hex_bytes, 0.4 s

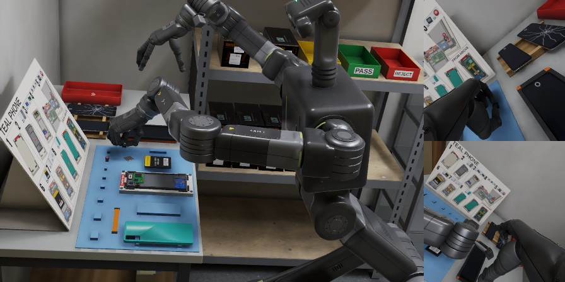R -77 633 1550, 0 100 0, -99 0 -11, 96, tips 15 -12 123, 21 106 124, 4 106 125, -13 107 122, -28 104 102. L -170 872 1486, 0 100 0, 100 0 8, 2, tips 18 -34 106, 19 -57 108, 7 -44 69, -10 -40 61, -21 -39 55. Base. Camera 886, 5 48 87, 99 -11 0

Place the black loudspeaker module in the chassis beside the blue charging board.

8027FF7FF800800800000800800800800800800800800800800800800800800800591A9E75F800800800FF08008008008008008008017F27DE8017F57E58007F37F3800800800
